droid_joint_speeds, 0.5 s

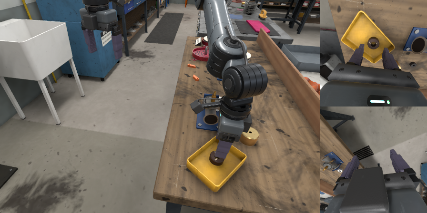R joints 21 -10 -40 84 21 -108 21, 461 48 249, 0 0 -100, 0 -100 0, 94. L joints 28 8 25 48 18 -76 57, 521 470 77, 0 0 -100, -99 -17 0, 54. Torso joints 699. Base. Camera 898 453 483, -70 -33 -63, -43 90 1

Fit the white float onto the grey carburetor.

[0.00, 0.00, 0.00, 0.00, 0.00, 0.00, 0.00, 0.00, 0.15, -0.07, 0.14, -0.15, 0.55, 0.13, -0.59, 0.43, -0.001, 0.000, 0.000, 0.000]
